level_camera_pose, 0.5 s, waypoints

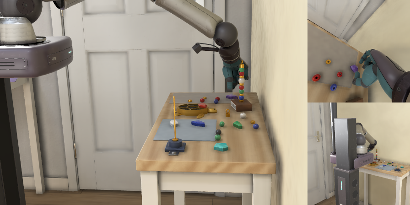R 255 360 1444, 8 100 -3, 35 0 94, 17, tips 17 24 107, 17 70 108, 6 43 74, -10 40 66, -21 39 59. Base. Camera 386, -1 26 97, 100 4 0
R564590611508600497535500594017t500500500i500500500m500500500r500500500l500500500 B500500500

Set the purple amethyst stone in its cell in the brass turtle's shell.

R564596611508600496535500594018t500500501i499499500m501500500
